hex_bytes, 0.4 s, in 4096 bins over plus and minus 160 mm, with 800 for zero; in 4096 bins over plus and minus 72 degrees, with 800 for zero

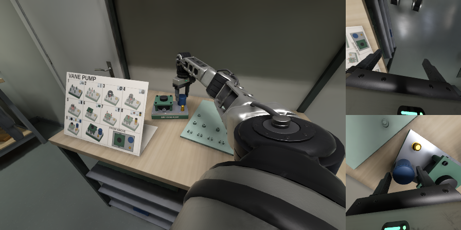R 55 341 653, 0 100 0, -74 0 -67, 67. L -309 149 105, 0 100 0, -62 0 -79, 110. Base. Head -52 36. Camera 437, 0 59 81, 100 0 0

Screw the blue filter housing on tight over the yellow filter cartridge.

7FE8077FF8007FE6B56A5800800800800800800000800800800800800
